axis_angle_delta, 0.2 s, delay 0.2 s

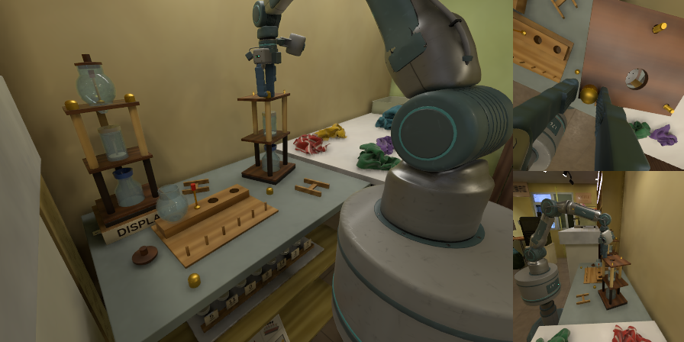R 626 78 356, -1 0 -100, 56 -83 0, 34. Base. Camera -227 411 453, 87 -27 -41, -32 -95 -6

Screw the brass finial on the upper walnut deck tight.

position: 0.8 1.2 0.0; rotation: 0.01 0.00 1.00 51.3
base: 0.0 0.0 0.0
